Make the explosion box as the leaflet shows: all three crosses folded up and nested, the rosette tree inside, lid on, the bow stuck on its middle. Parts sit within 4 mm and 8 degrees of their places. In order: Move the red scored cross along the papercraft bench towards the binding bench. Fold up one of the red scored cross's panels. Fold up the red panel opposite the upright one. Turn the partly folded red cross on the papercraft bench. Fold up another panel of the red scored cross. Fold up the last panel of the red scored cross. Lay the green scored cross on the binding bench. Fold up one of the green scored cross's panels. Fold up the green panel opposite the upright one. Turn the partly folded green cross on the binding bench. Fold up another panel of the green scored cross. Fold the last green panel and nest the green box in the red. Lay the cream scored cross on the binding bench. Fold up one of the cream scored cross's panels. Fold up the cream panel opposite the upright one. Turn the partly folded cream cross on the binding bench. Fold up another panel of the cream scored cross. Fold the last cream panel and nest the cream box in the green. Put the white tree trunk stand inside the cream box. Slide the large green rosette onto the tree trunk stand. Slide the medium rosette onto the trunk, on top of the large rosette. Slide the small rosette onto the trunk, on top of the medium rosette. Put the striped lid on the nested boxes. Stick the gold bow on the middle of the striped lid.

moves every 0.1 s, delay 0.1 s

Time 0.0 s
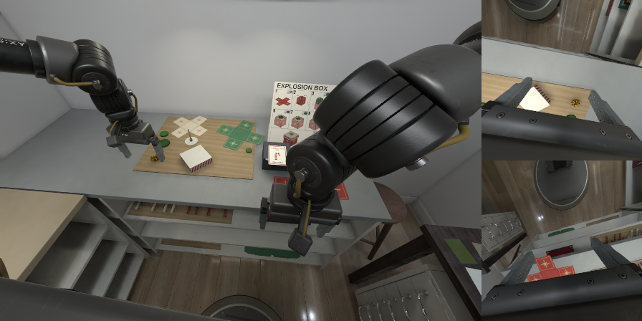C547 R532599291500600500401500512110e588511309 L425610354500600500401500513110e389514310

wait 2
L498499500
L494497500501502500500
L489496500502503500500
L484494500503504500500
L480493500503505500500e487494486
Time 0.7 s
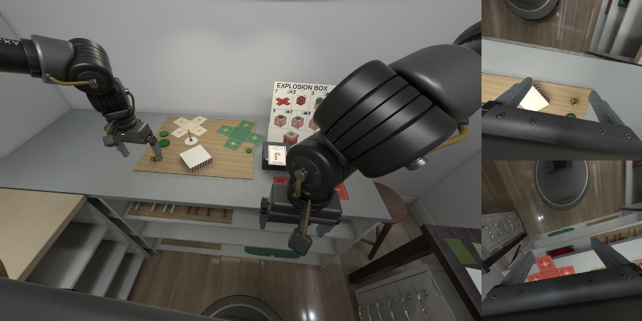C547 R532599291500600500401500512110e588511309 L423609354500600501401500515110e388514308

L476492499504506500500e485492482
L473491498505507500500e483493479
L471491496505509500500e478496475
L469491495506510499500e477497472
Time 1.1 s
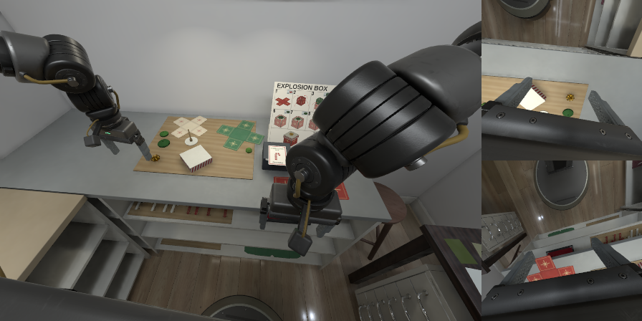C547 R532599291500600500401500512110e588511309 L414607353500600506402499522110e382512302

L467493493506511499500e475499470
L467495491507512499500e474502467
L469497489507514499500e473506466
L471500488507515499500e473509465
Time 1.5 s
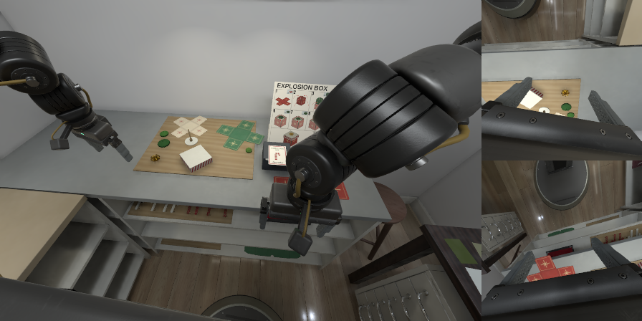C547 R532599291500600500401500512110e588511309 L402604351503599514407498536110e373511290

L474502487507516499500e473513465
L477505487508517499500e474517465
L481507487509518499500e475521465
L486510488509520499500e477524467
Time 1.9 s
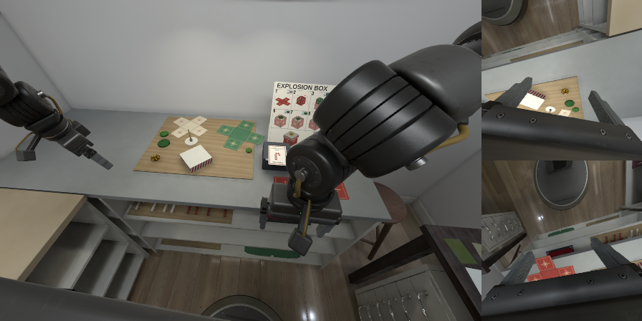C547 R532599291500600500401500512110e588511309 L392604346509597523416495554110e362516276

L492512489509521499500e479529470
L498514491510522499500e482532474
L505515494511523500500e484533477
L511516497512524500500e487536483
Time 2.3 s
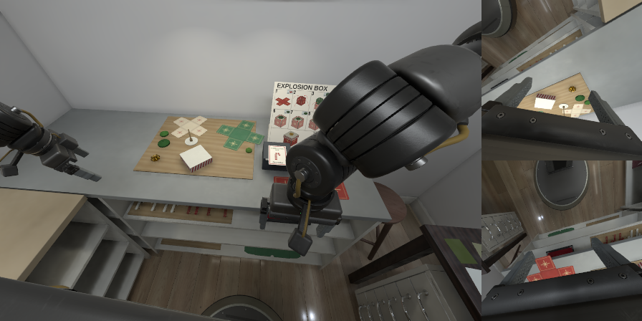C547 R532599291500600500401500512110e588511309 L388609342518593531434488574110e354527264

L519517499512526500500e489539488
L526517503513528500500e492542495
L533516506515530501500e495542500
L540514508517531502500e498541507
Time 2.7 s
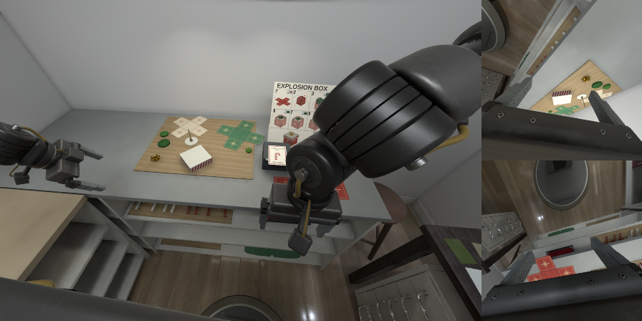C547 R532599291500600500401500512110e588511309 L394615341530588538462474589110e350541259

L545511510518532503500
L550508511518533504500
L554505511519534505500e507533524
L557501511521534506500e510526528
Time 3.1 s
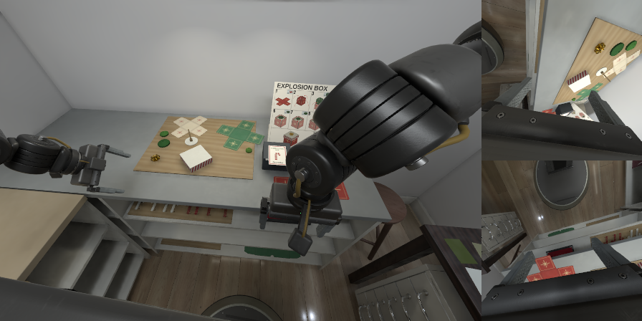C547 R532599291500600500401500512110e588511309 L410620345544580541503453588110e350557263

L559497511522534506500e512519531
L558495509522534507500e514517533
L557492508523535509500e516511536
L555490506525535510500e517505536
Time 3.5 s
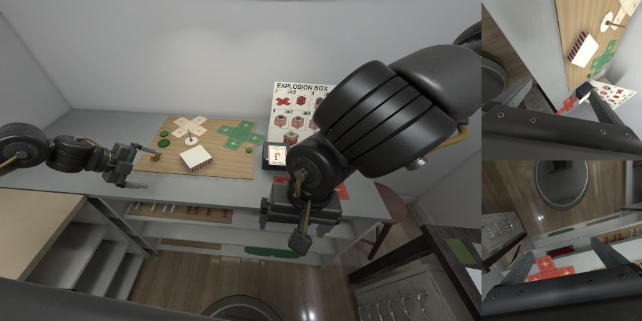C547 R532599291500600500401500512110e588511309 L432620350555573540543434561110e354566275

L551490504525533511500e517501534
L547490501524532511500e518497533
L542490499524532512500e518491532
L538490498523531513500e517488530
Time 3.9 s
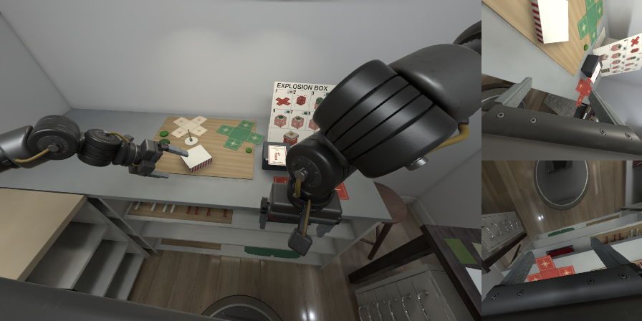C547 R532599291500600500401500512110e588511309 L452616352562570536571430513110e361567288

L533491498523529513500e518486528
L528491498522527513500e517483525
L524493498520526513500e516480523
L520493498519524512500e517480521
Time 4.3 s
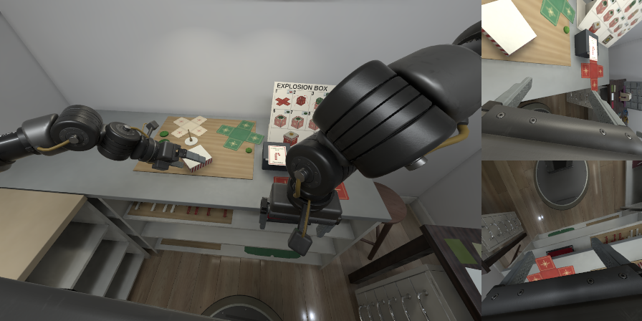C547 R532599291500600500401500512110e588511309 L466613351563571532577448463110e367562299

L517493498518522512500e515479518
L513494498517520511500e513481514
L510494499515518511500e513481513
L507496500513515510500e512483511
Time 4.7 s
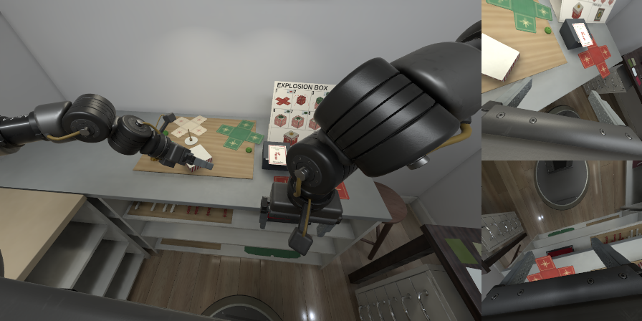C547 R532599291500600500401500512110e588511309 L472610351561573531568473431110e373553307

L506496500511513508500e509485508
L504497500509511507500e507488506
L503497500507509506500e506489505
L502498500505507505500
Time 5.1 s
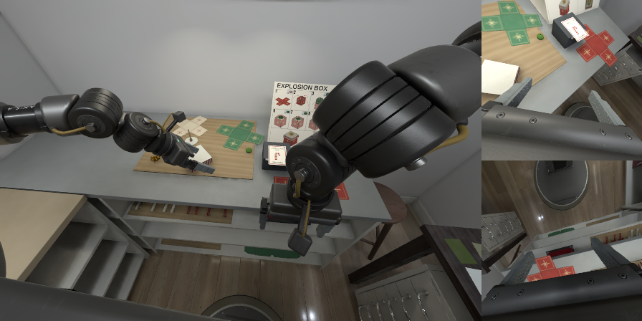C547 R532599291500600500401500512110e588511309 L475609351557575532555493417110e376548310

L501498500504504503500
L500499500502502502500
hold
hold
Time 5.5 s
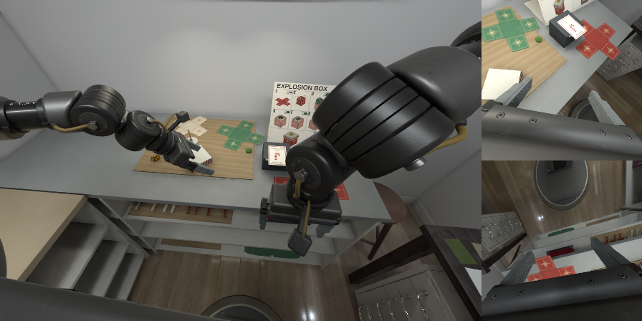C547 R532600291500600500401500512110e588511309 L475608351556577532550500413110e378546311

hold
R510506509500507500500e511497495
R522513519500514500500e524501494 Le500497499
R535520531500520500500e538512495 L501500500
R541524536500522500500e542514494
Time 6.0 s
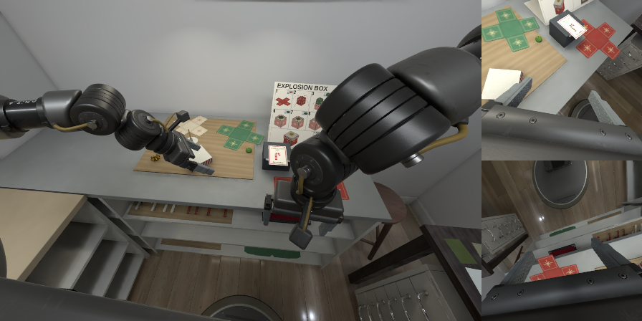C547 R536601294500600500402500520110e592511308 L475608351556577532550500413110e379546312

R546527540500524500500e543517492
R546527541501526500500e541520491
R545526541501528500500e540526492
R545527541500530500500e536528492
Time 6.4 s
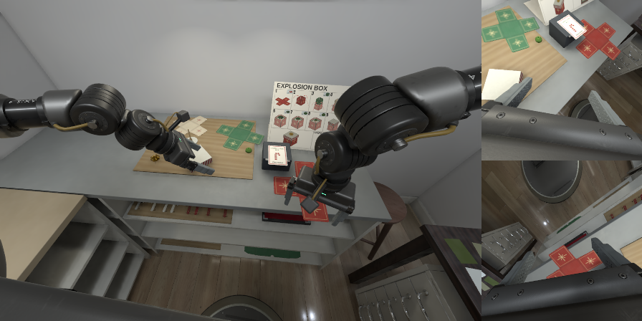C547 R551611309500600500413500549110e608518306 L475608351555577532550500413110e378545311

R545527541497530503500e538529489
R546528541494531507500
R546527541492531513500
R546527541491530518500
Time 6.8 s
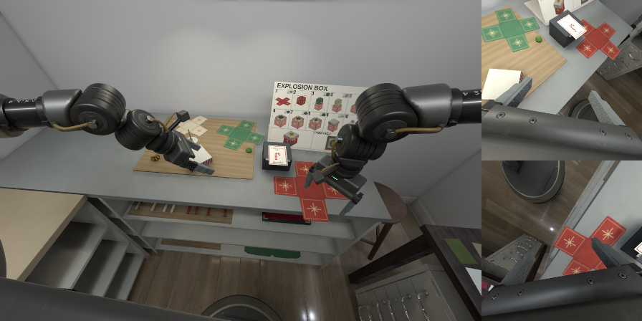C547 R569622325495600496439500579110e622529302 L475608351555577532550500413110e378545311

R546527542492529520500
R546528542494528521500
R546528543496526520500
R544526542498524519500
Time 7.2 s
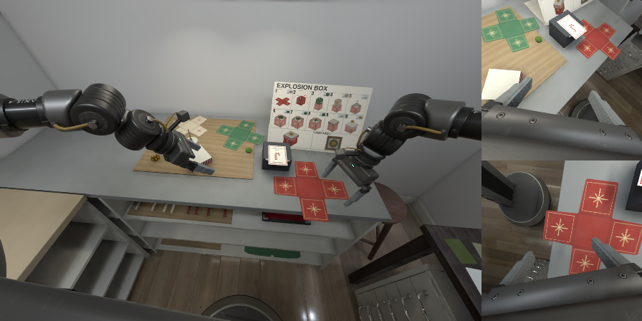C547 R586632341469595491474501596110e635544296 L475608351555577532550500413110e378545312

R537522536500522517500
R528516526501519514500
R516509515501512509500
hold
